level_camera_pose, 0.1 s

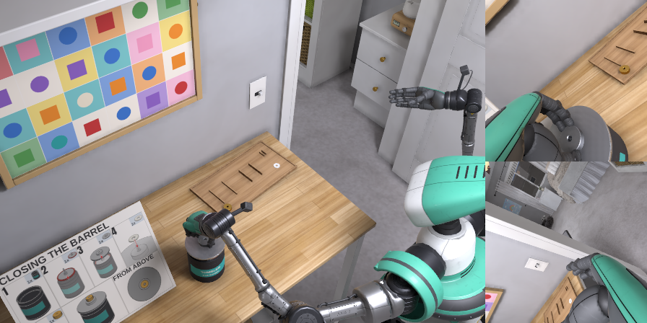R 539 1079 1336, -96 1 -26, -24 39 89, 96, tips 15 -12 123, 21 106 124, 4 106 125, -13 107 122, -28 104 102. L -97 1240 884, -1 100 1, 59 1 -81, 33, tips 14 -18 124, 24 -66 125, 6 -67 125, -10 -43 56, -22 -42 51. Base. Camera 1394, 1 72 69, 100 -1 0
R635770584404501474476539589096t500500500i500500500m500500500r500500500l500500500 L476810471499600501559501419033t500500500i500500500m500500500r500500500l500500500 B500500500

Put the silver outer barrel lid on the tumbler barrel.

L476811471499600501559501419018t501487498i500505499m500506498r500501500
